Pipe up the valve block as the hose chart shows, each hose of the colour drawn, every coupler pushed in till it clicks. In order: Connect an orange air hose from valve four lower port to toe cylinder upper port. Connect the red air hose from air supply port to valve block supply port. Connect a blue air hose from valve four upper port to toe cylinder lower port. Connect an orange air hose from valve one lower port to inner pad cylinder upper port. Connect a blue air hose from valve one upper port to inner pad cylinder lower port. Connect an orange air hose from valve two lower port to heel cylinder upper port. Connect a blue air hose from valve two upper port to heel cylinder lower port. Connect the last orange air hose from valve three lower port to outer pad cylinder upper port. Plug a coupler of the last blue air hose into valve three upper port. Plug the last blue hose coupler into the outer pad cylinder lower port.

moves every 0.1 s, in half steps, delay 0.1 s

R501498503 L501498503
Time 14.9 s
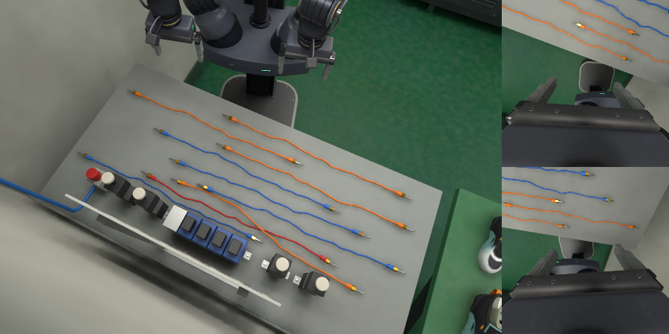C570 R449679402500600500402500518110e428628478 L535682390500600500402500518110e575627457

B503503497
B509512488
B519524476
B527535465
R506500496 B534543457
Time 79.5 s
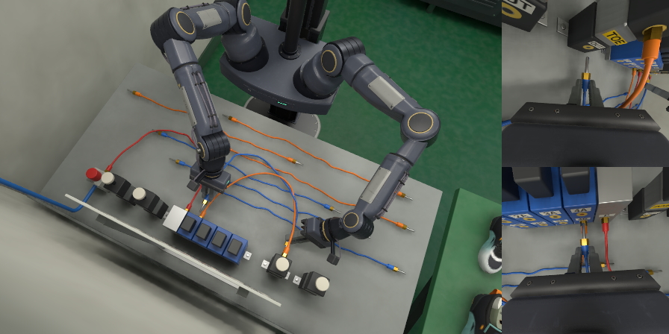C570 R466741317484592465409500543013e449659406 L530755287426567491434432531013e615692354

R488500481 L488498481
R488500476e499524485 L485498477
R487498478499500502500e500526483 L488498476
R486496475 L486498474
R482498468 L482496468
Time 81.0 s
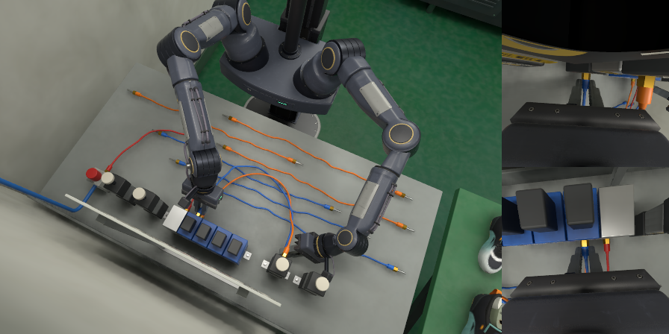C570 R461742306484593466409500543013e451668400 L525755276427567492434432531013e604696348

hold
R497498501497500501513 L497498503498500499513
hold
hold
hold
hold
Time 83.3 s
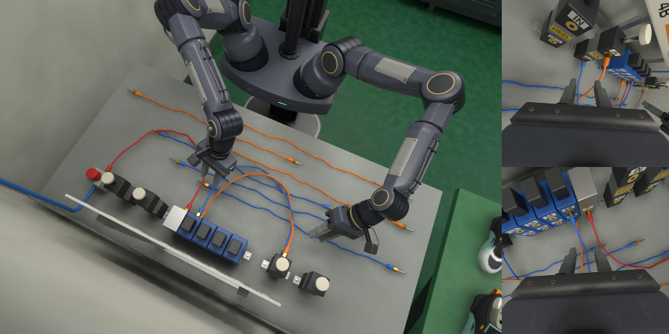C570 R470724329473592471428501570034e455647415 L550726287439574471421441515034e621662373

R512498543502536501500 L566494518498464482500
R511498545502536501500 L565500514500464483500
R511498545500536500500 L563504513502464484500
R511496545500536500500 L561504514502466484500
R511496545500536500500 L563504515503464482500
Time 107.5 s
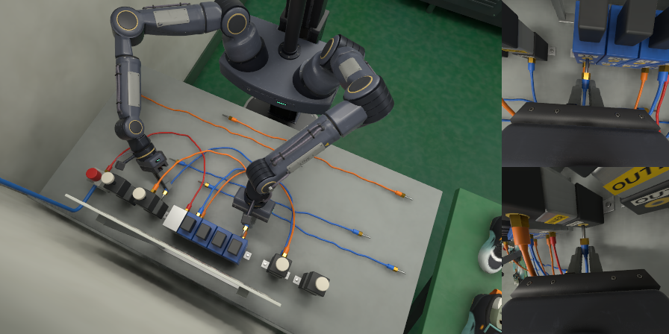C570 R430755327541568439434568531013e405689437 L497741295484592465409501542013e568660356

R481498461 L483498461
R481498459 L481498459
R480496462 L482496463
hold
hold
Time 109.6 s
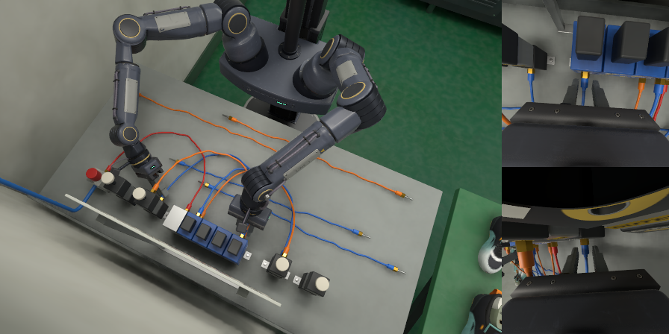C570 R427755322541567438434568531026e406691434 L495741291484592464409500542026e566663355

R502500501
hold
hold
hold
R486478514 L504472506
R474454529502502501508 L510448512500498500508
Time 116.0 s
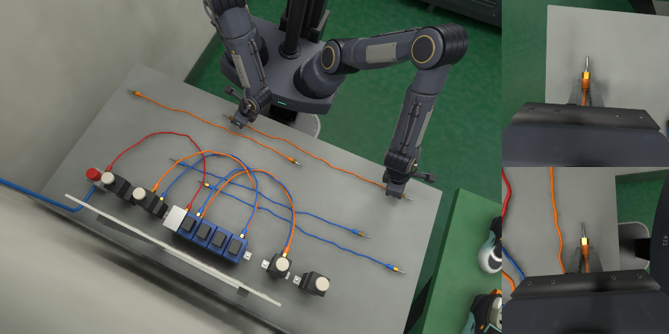C570 R485762397465592517544500590013e483639417 L627762327535592483456500410013e605643381

L499500502
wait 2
R500472500e506484524 L496470505
R504438495500498500500e501468548 L490436505498502499500
R506410489500488500500 L483408500498510499500
R503404480500478500500 L478402492500520500500
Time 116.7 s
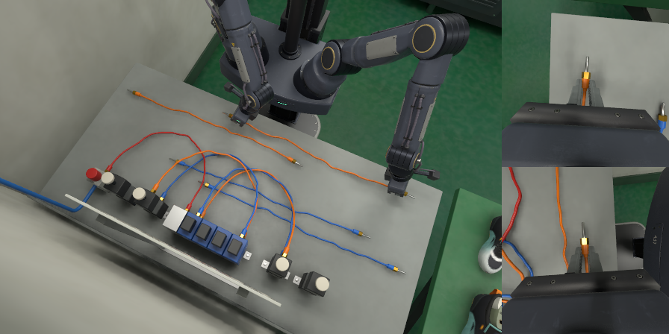C570 R485752396465592516541500591013e482634426 L625752327535592481453499412013e604637389

R499404468500470500500 L474402479500530500500
R495410462500464500500 L471410474500536500500
R495412456499460502500 L468410471500540500500
R494416455499460502500 L466414472500540500500
R497426452500460500500 L463424469500540500500
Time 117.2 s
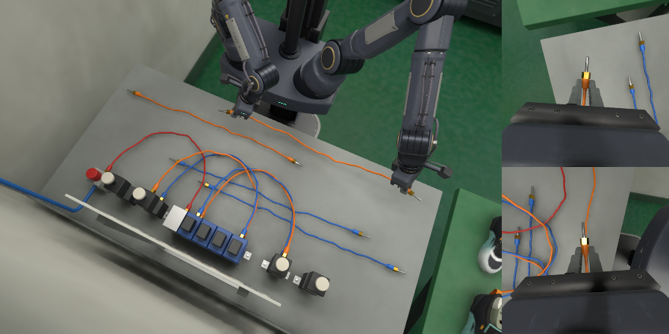C570 R485728385461592504510500600013e476628438 L617728321527592472428500430013e602631403

R498432444500458500500 L457432467500540500500
R499444435500458500500 L450442464500540500500
R500454432500460500500 L445454464500540500500
R504466427500460500500 L438464460500540500500
R507474419499460502500 L433472457500540500500
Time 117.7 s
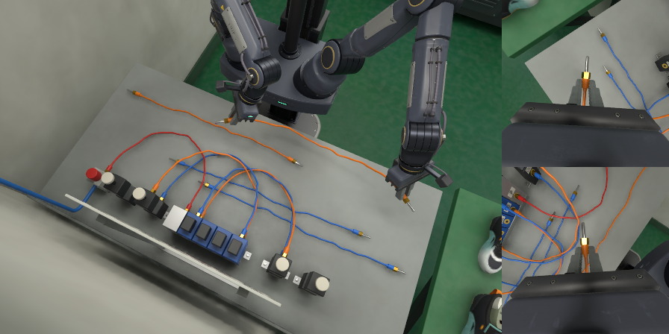C570 R485714368463592490473500596013e473629437 L604714310515592464408500460013e601630404

R507482415497460501500 L427480455498540499500
R508484411498458499500 L423486456498540499500
R508488411498458499500 L423488456500540500500
R509490409498458499500 L423486456500540500500
R509498409498460499500 L423490454500540500500e504524450
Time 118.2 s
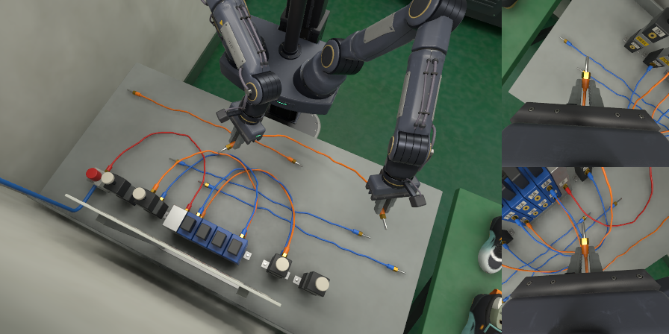C570 R488711344469592477440500580013e474634426 L585711298502592461400500495013e601634394

R508510411500460500500 L423494454498540499500e503528446
R507534413500460500500 L427506455500538500500
R507558415498462499500 L427514455499536502500
R504582427498468499500e492558435 L436524461499530502500
R506594440498474499500e493562440 L446528467498526499500
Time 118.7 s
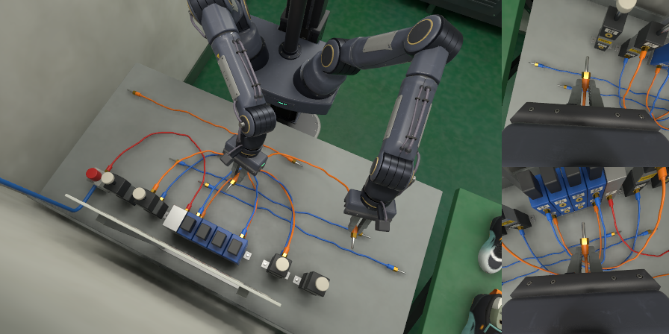C570 R490722322478592468417500556013e473646410 L566714286489592463404500528013e601642379

R505600448498478499500 L453532472498522499500
R502600454498480499500 L459536474500520500500
R498592461498486499500 L467542475500514500500
R493582467498492499500 L475552476
R490566475 L483554478498502499500
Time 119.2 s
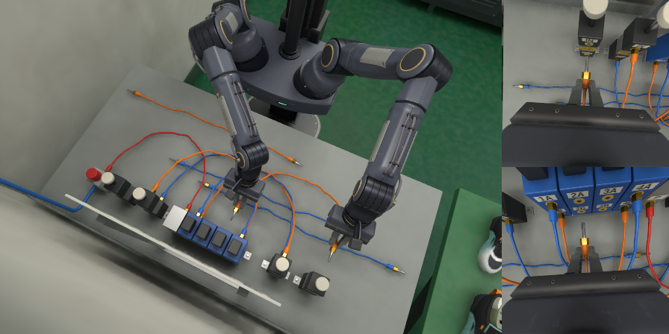C570 R490745310483592465410500543013e473659399 L557723279484592465409500542013e598649370

R490550481 L487546482
R495528492500500500500 L495526492
L499508497
R499498504
hold
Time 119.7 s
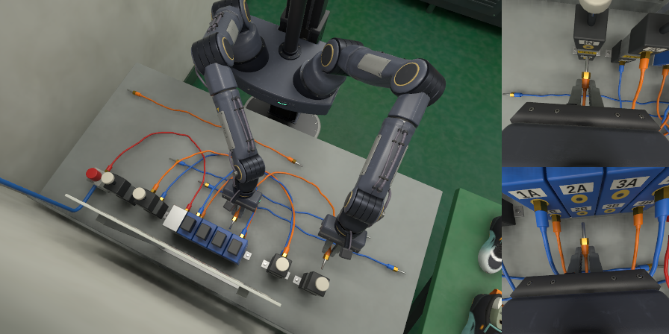C570 R489754306484592465409500543013e474667394 L555732275484592465409500542013e596654364

hold
hold
R495498492 L495498492
R489498479 L488500481
R486498475 L486500475
R487498478 L487498478
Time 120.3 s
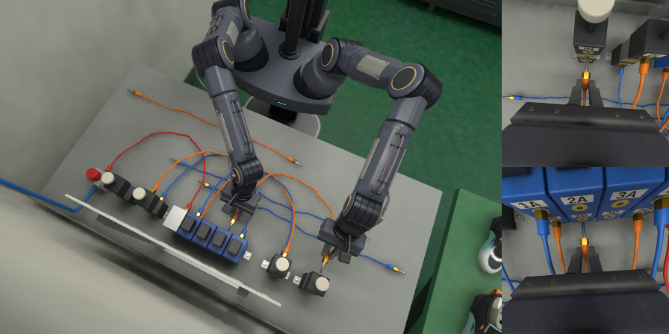C570 R487754303484592465410500543013e474670393 L553732271484592465409500542013e594657361

R486496475 L486494475
R482498468 L482496470
R479498460 L478496462
R478498457 L479498460
R479498460 L480496462495500502500
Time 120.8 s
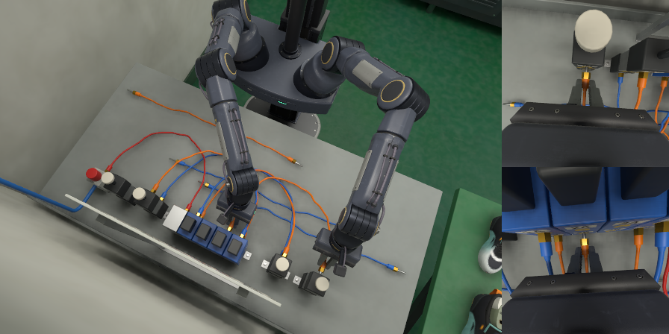C570 R484754296484593467410499543013e476680389 L551732265485593467409500542013e588664355

hold
hold
R490498486 L490496486
R495498496 L496496494
R499498504 L499496504
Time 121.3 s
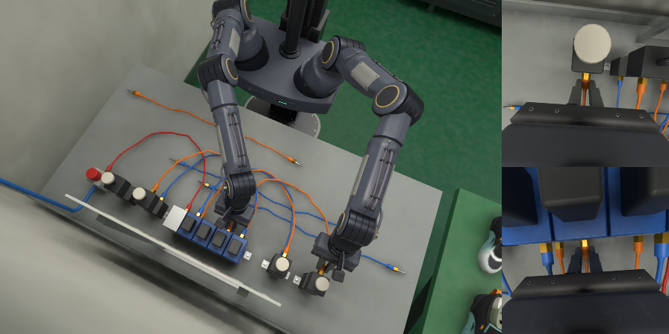C570 R484754295484593467410500543013e476681388 L550732264485593467409500542013e587665354

R500498506 L500496506
hold
R498498506
hold
hold
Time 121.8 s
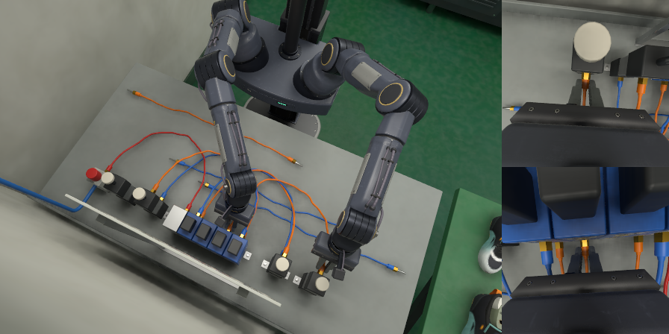C570 R483754295484592465409500542013e475677389 L550732264484592465409500542013e589662356

R498498506500500500513 L499496504499500502513
hold
R500498506
hold
hold
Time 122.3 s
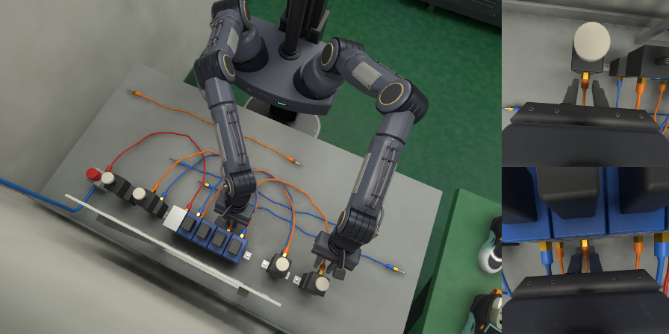C570 R483754296484592465409500542025e474677390 L550732264483592465409500542026e590662356

hold
L499498502
hold
hold
R501470509 L503472510
R504440517500502500508 L510448519498498499508
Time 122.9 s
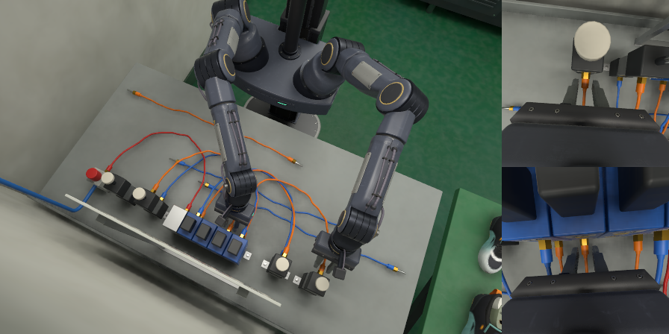C570 R484752296484592465409500542026e475676390 L550730265483592465409500542026e590661357

R509416538500508500500e495442526 L530444539498490499500
R513412556500516500500e495428537 L552462556500480500500e537450550
R515410568500522500500 L565480559500470500500
R511412573500528500500 L568492553500464500500
R501432566500534500500 L558500533500464500500
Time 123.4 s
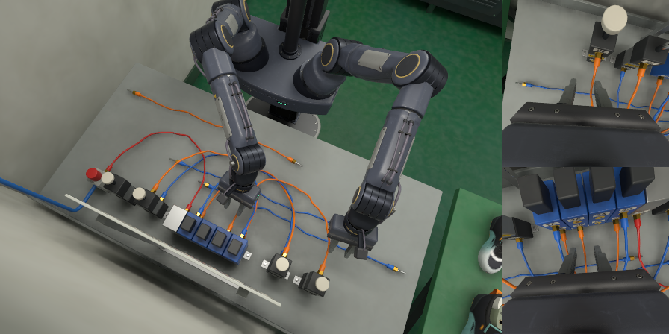C570 R487730309479592467417500555034e474657401 L563722276491592462403500524034e597648370

R490452554500538500500 L549504512502464501500
R484474537502540501500 L542506497502464501500
R477488526502540501500 L540506491500464500500
R475496521500540500500 L537506493500464500500
R474496522500540500500 L537506493500464500500
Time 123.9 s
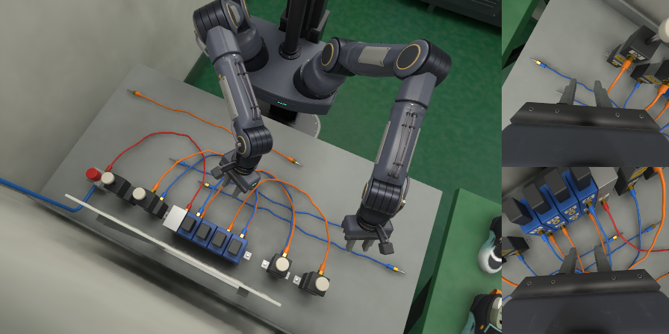C570 R483723318469592477441500581034e477651405 L575724276503592461400499491034e596647371

R474496522500540500500 L540504491500462500500
R475498521500538500500 L541506492500462500500
R475498521500540500500 L540506491498464499500
R475498521500540500500 L539506493501464498500
R475498521500540500500 L539506493501464498500
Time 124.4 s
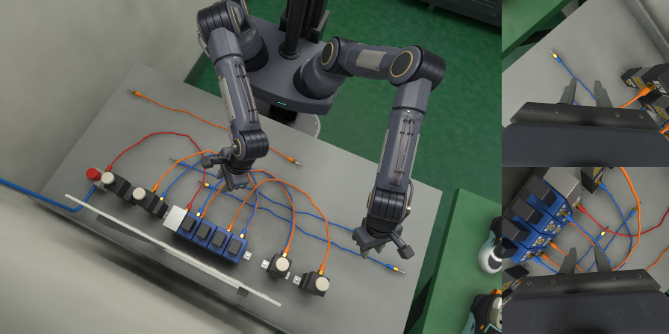C570 R477723323463592489473500596034e479652404 L586726273516592464409500459034e593649368

R475498521500540500500 L537506493500464500500
R475498521500540500500 L540506491498464499500
R475496521500538500500 L540506491500464500500
R473496522500538500500 L539506493500464500500
R473500522500540500500 L539506493500462500500e497530475
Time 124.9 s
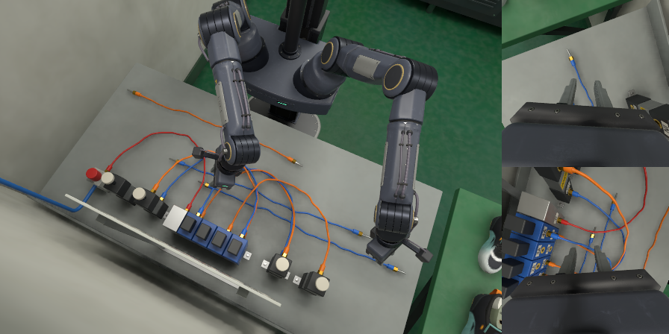C570 R471723327461592502505500600034e479654403 L595728271525592471425500434034e590652364

R475514521500540500500 L539510493498464499500
R480534518500538500500 L541520492500464500500
R486562514500528500500e489530479 L537542493500468500500
R490586509500522500500e488538474 L535566492500472500500
R495596507500514500500 L530580494501480498500
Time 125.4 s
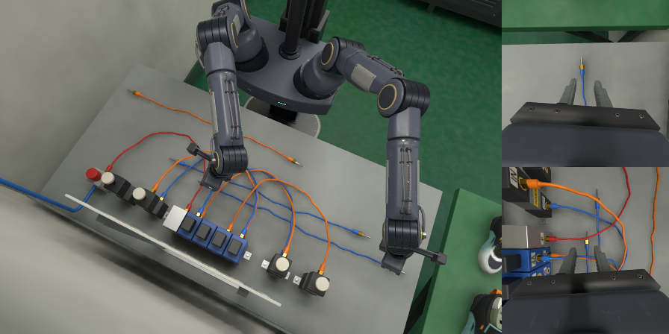C570 R466735331464592514537500593034e477660398 L606737268533592481451500413034e590663356

R499596504500510500500 L525584497499486497500
R499582502500506500500 L516572497498492499500
R499566502500506500500 L513556501500494500500
R499538504 L506530500500496500500
hold
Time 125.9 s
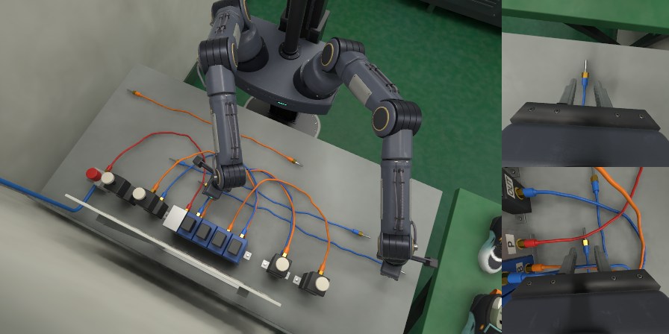C570 R466754331465592517544500590034e477668393 L611754267536592484459501409034e590672351

L499496504
L499496504
hold
hold
hold
R522504493500496500490 L499502502500500500494
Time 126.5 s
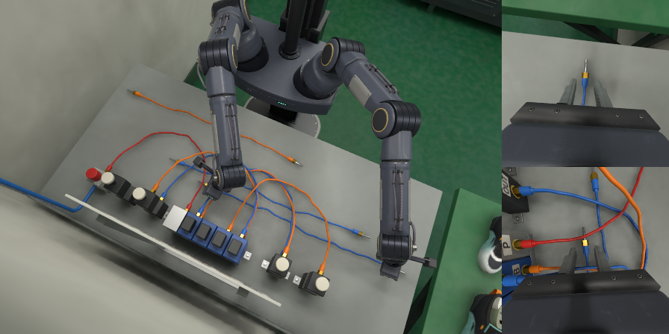C570 R466754331465592517544500590034e477669393 L611755267536592484459500409034e590673350

R542508484500494500500 L499506502
R556510481500494500500 L499512502500498500500
R554510482500494500500 L499512502
R554514482498492499500 L497512503
R547516484500492500500 L497514503
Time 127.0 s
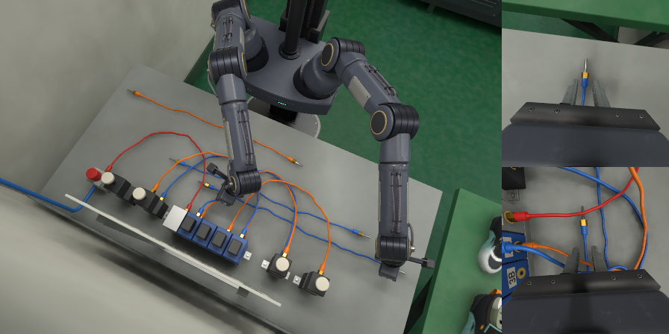C570 R476757327464592516540500592024e484674391 L610757267536592485460500408028e589675350

R530522490 L499522504
R512528496501498498514 L501526503
R501520503 L501518503
L499504502497498501500
hold
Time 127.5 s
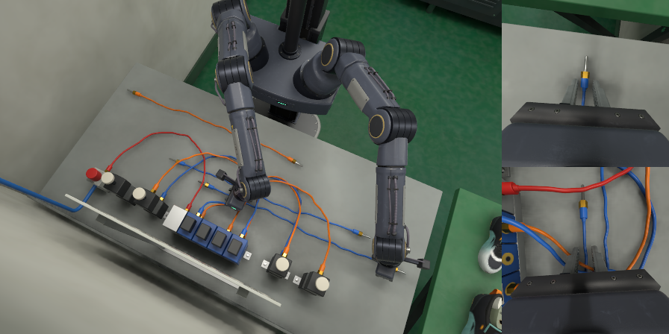C570 R482762325464592515537500593032e488680388 L610762267536592484460500408028e589677349

L499500504500500500500
hold
R499500502
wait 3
R497500503500500500487
R486500508
R474498514
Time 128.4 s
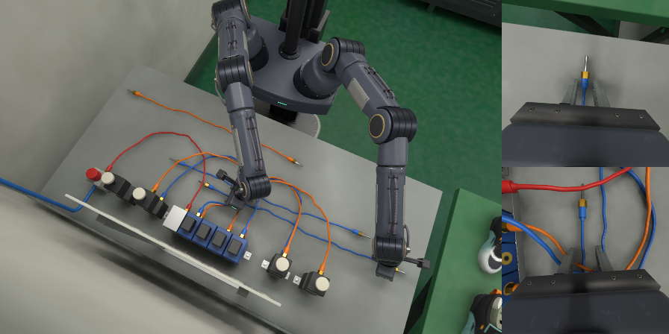C570 R482762325464592515537500593038e487680389 L610762267536592484460500408028e589677349

R464498516
R463498518
R463498518
R464498516e472486506
R464498516
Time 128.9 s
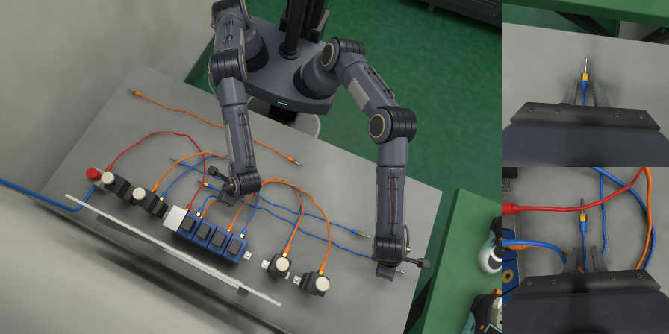C570 R474762328464592515537499593024e482674390 L610762267536592484460500408028e589677349

R465500514
R469502514
R471502515
R481502510499500502476 L499500502500500500472
hold
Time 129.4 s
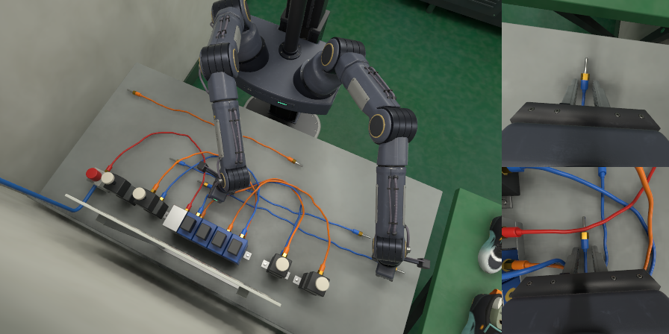C570 R467762331464592514536500593025e478671392 L610762267536592484460500408028e589677349

hold
L499500502
hold
hold
hold
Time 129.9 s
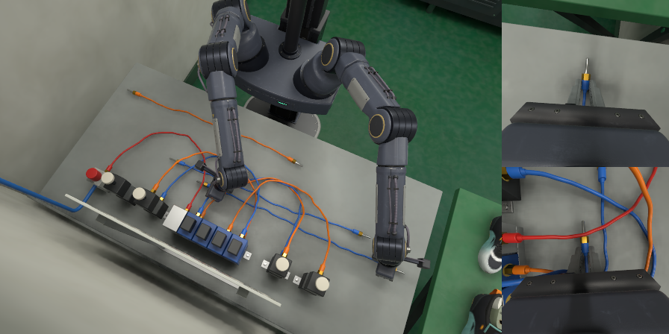C570 R466762332464592514537500593013e477671392 L610762267536592484460500408015e589677349

hold
R522496493 L497484501
R544484485 L499468504
R549458482 L496448505
R538438489 L495438513
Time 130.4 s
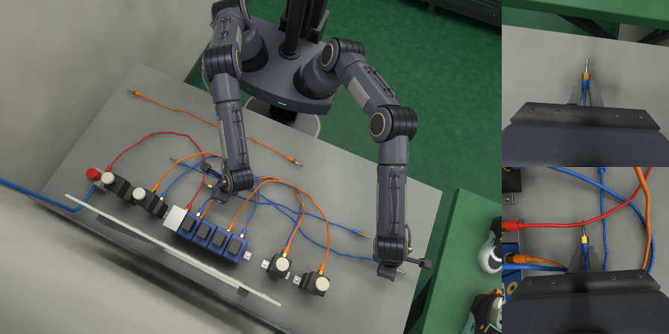C570 R471760329463592514537500593013e480672391 L610758267536592484460500408013e589676349

R525436497499492497500 L504438540500508500500
R516446502501482498500 L521442570500516500500e536412558
R512458507500474500500 L536446593500520500500e548404576
R512470509500474500500 L539454596500522500500
R511474506500472500500 L540456598500524500500
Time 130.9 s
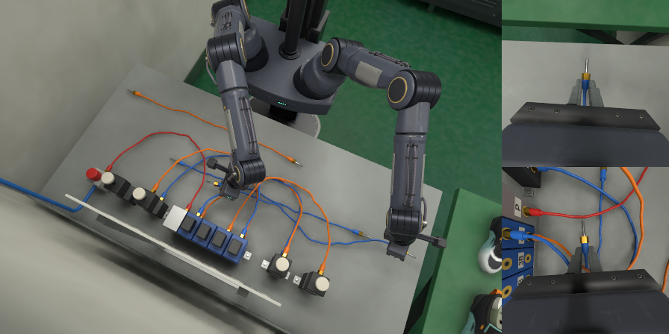C570 R477746329462592509522500598013e483664395 L616743284533592479448499415013e597652366

R511476506500470500500 L537458600502524501500
R508476507498468499500 L528458596502528501500
R506472507498464499500 L515458591502532501500
R506474507501462498500 L496460578500534500500
R505478504500462500500 L481466561500534500500
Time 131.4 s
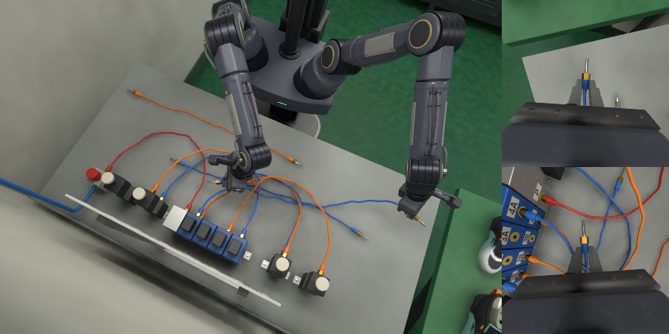C570 R479741330461592498495500600013e482657400 L622733305527592472429500429013e602638386

R501480503500462500500 L469470548500536500500
R501480503500460500500 L462472543500536500500
R499480504501460498500e471478521 L459472540500536500500
R501482503501462498500e471482519 L459472536500534500500
R504482501498462499500e476482519 L452472525499536504500
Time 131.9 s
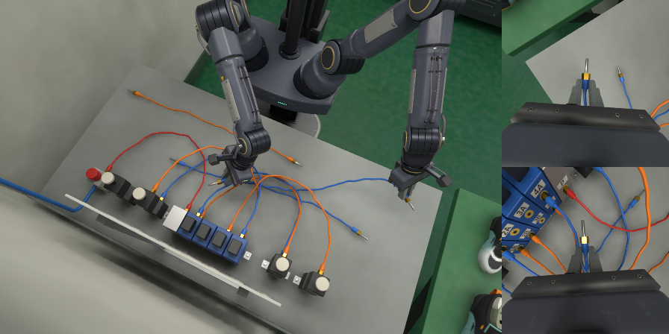C570 R480736330465592484457500590013e476649407 L612726318516592464409499458013e601630406

R511484500500464500500 L449472511498538510500
R515484499500466500500 L447474493497536514500
R520488497500468500500 L445474477496534518500
R523490496500470500500 L443476464496532522500
R526492495501474498500 L443476457497532525500
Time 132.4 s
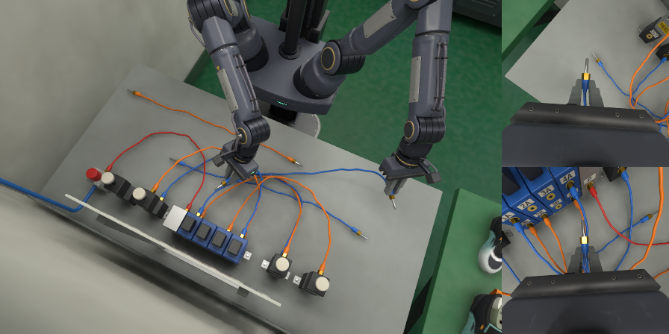C570 R484732329471592473432500573013e473646410 L598719314492591460402486488013e601629408

R527490495501474498500 L445478454499530525500
R526490495500474500500 L442480450499530525500
R523492490500476500500 L443492448501528526500
R520494486498478499500 L444506445502528529500
R514494480498480499500 L448526440504528529500
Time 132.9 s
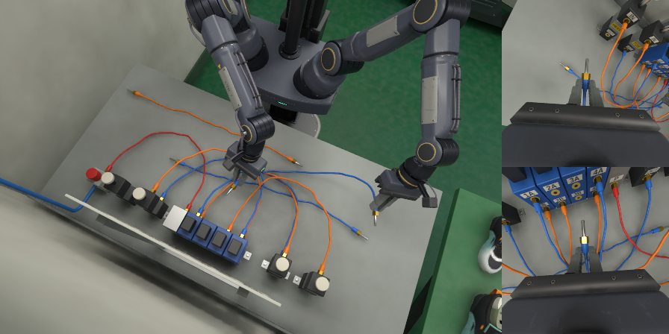C570 R491731326478592468418500557013e473646410 L584717300461586466408463513013e606636393

R510494474500482500500 L449542438504526529500e535578402
R503496469500486500500 L451558437505522527500e531592401
R499496468500490500500 L456570436507520526500
R496498466500492500500 L458576437508520524500
R494502466501492498500 L459578439508518524500
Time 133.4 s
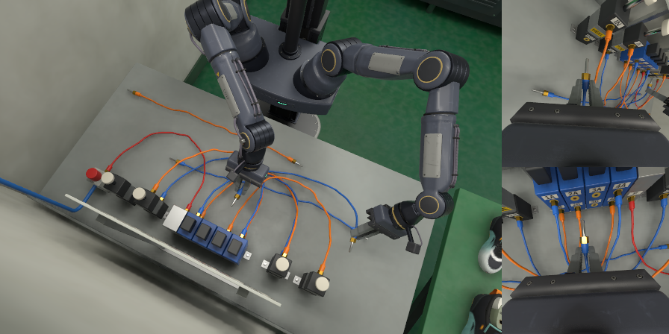C570 R492730317482592466411500546013e472651406 L572733283435574483424441528013e612661367

R493510467499494497500 L456574453506514519500
R492520471498496499500 L453570467506510513500
R493530480 L449558483503506508500
R491536484500498500500 L451548494
R492536486 L454538502
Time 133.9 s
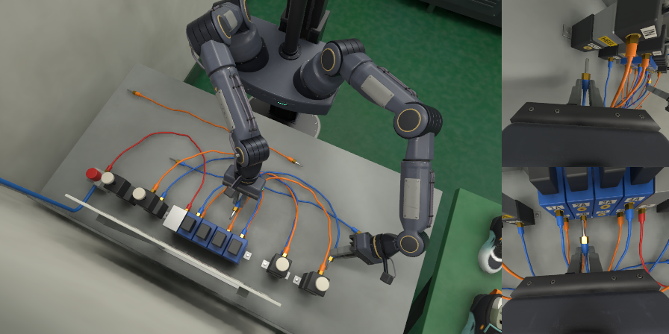C570 R490736310484592465410500543013e472658400 L560750275426567492434431531013e607682353

R492534488 L460532504
R496520494 L475520503
R498506499
hold
hold
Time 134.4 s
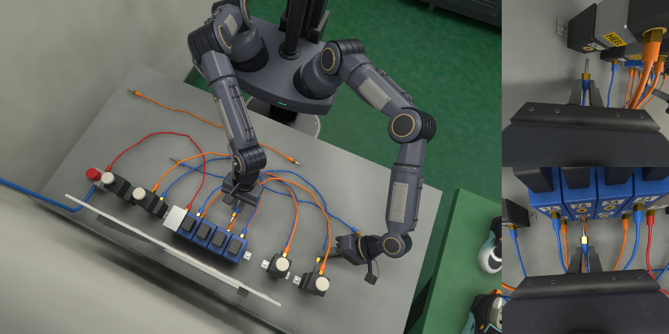C570 R489741308484592465409500543013e473661398 L554755275426567492434432531013e605684352

hold
R496498499503500499500 L498498499
R495498496508500497500 L497496497
R494498493510500495500 L496496494
R496496494510500495500 L497496492
R495496492506500496500 L495498492
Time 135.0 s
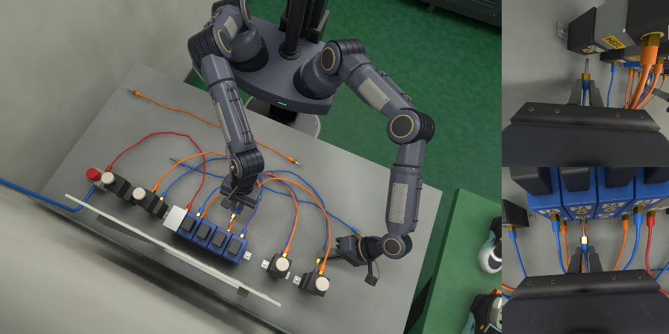C570 R488741306486594470410500543013e472666395 L554755273426567492434432531013e604685351

R493498489503500497500 L493496489
R492498488 L492496488
R493498489 L492498488
R494498493
hold
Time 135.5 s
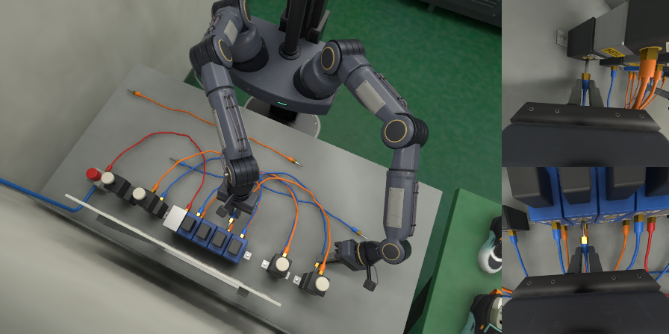C570 R487741303488595473410500543013e473670393 L553755271427567493434432531013e601688349

hold
hold
hold
hold
L497498503
R499498502499500502500 L501498509
